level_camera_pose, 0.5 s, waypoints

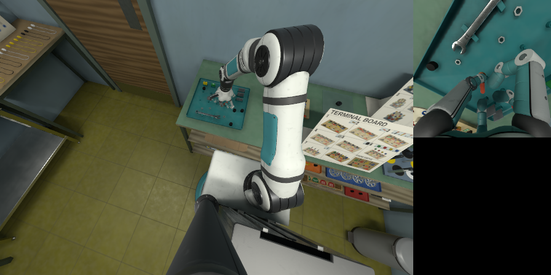R 102 754 522, 0 100 0, 44 0 90, 20, tips 0 0 146, 25 -8 108, 16 22 108, -16 22 108, -26 -8 108. Base. Camera 818, 0 93 36, 100 0 0
R526688381500600500544500590020t500500500i500500500m500500500r500500500l500500500 B500500500

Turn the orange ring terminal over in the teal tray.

R518694376500600500463500593021t500499501
